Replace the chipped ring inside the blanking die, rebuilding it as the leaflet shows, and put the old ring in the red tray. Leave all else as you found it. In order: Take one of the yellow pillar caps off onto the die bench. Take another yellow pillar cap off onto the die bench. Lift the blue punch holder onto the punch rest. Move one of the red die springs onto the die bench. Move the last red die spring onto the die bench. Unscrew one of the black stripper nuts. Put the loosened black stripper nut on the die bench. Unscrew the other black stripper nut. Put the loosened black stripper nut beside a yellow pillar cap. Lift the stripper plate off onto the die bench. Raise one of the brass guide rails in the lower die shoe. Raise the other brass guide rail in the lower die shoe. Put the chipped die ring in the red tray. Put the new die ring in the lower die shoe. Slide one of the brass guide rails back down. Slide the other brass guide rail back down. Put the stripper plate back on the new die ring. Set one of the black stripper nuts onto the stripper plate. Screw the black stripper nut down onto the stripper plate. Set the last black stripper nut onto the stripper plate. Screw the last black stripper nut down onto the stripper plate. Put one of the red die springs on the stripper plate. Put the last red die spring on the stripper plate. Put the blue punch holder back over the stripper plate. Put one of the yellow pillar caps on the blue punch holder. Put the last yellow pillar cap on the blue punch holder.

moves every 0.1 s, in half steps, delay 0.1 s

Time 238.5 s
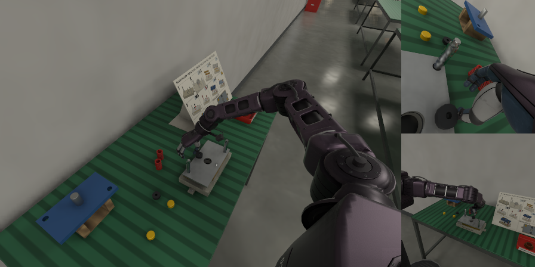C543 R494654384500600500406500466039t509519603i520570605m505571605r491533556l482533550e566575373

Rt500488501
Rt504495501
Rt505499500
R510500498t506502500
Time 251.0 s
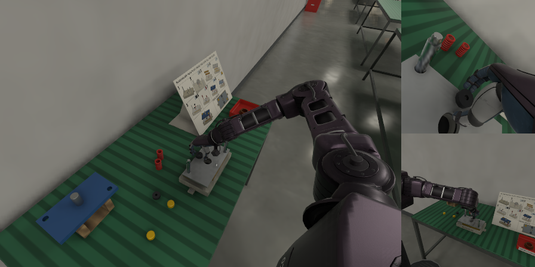C543 R503655383500600500412500547042t513512604i520567605m506567605r491534555l482533550e579573371

R500500497
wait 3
R498474496
R495448493
R482428480501492498500
R467422465501482498500
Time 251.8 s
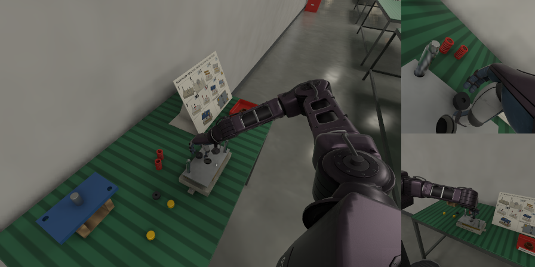C543 R503651383500600500412500547042t513512604i520567605m506567605r491534555l482533550e581572370

R451420450500474500500
R440424441500470500500
R429438432500466500500
R424462425500462500500e436490515
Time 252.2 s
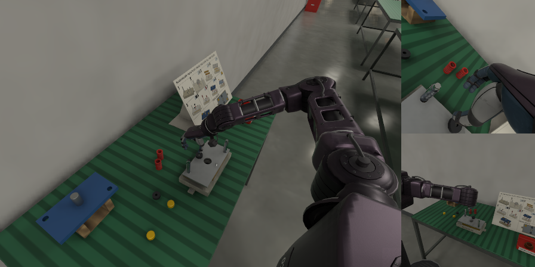C543 R494636375500600500406500533042t513512604i520567605m506567605r491534555l482533550e580570371

R423498424500462500500e423496512
R426530427500462500500
R432560432498466499500
R440576438500470500500
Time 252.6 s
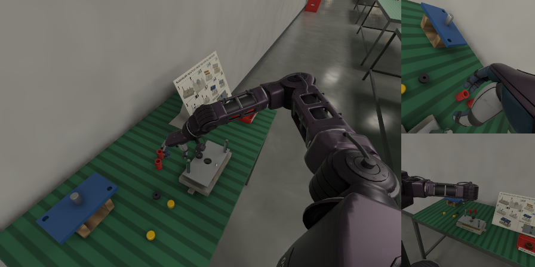C543 R480634360500600500400500508042t513512604i520567605m506567605r491534555l482533550e565569373

R444584442500472500500
R447584444499472502500
R452574451499476502500
R462558461500482503500
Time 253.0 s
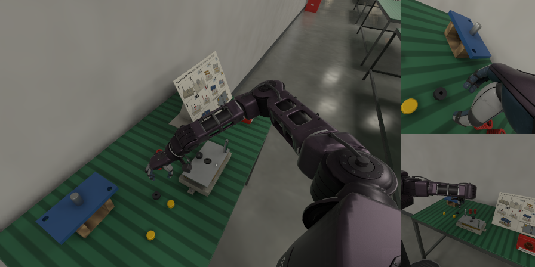C543 R468649349501600500401501488042t513512604i520567605m506567605r491534555l482533550e548576371

R481534476502490501500
R493512489
hold
R501498498
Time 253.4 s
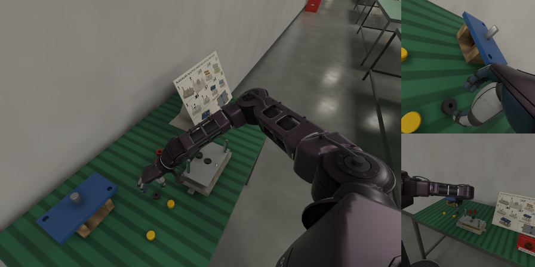C543 R463657344501600500402501480042t513512604i520567605m506567605r491534555l482533550e541581369

hold
hold
R505524497
R509548495
